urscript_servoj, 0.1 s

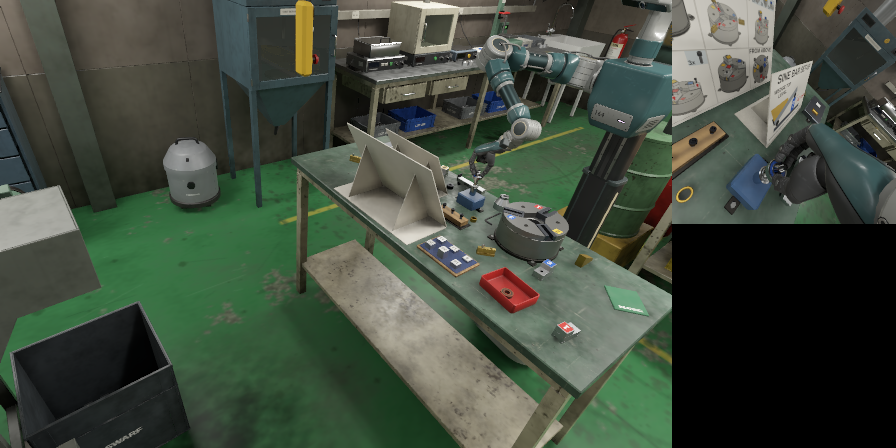R joints 100 30 -126 113 -109 92 -23, 469 -157 960, 0 0 -100, 30 -95 0, 14, tips 15 32 124, 24 61 125, 6 61 125, -10 40 66, -21 39 60. Torso joints 783. Base. Camera 1586 724 1618, -42 -70 -58, -88 47 6
servoj([1.7522, 0.5317, -2.2022, 1.9712, -1.9086, 1.6099, -0.3938])
rq_move(217)
set_thumb([0.015, 0.032, 0.124])
set_index([0.024, 0.061, 0.125])
set_middle([0.006, 0.061, 0.125])
set_ring([-0.010, 0.040, 0.066])
set_little([-0.021, 0.039, 0.060])
set_torso([0.783])
set_base([0.000, 0.000, 0.0000])

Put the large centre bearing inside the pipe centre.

servoj([1.7415, 0.5292, -2.2072, 1.9657, -1.9154, 1.6022, -0.3907])
rq_move(211)
set_index([0.024, 0.063, 0.125])
set_middle([0.006, 0.063, 0.126])
set_ring([-0.010, 0.041, 0.065])
set_little([-0.021, 0.039, 0.059])
